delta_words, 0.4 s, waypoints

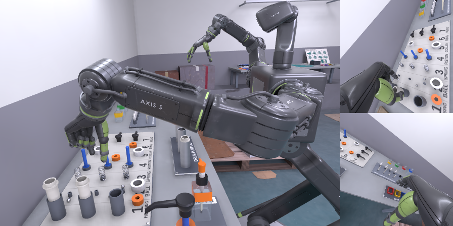R 164 78 1154, 0 100 0, -99 0 15, 96, tips 15 -12 123, 21 106 124, 4 106 125, -13 107 122, -28 104 102. L -194 249 450, 2 100 0, 77 -1 -64, 24, tips 15 -20 124, 15 -74 125, 6 -43 74, -10 -40 66, -22 -39 59. Base. Camera 413, -1 31 95, 100 4 0

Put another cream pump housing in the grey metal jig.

R left 1 L left 39 down 42 near 30 tipaway 0 close 1t500500500i500501500m500500500r500500500l500500500 B500500500
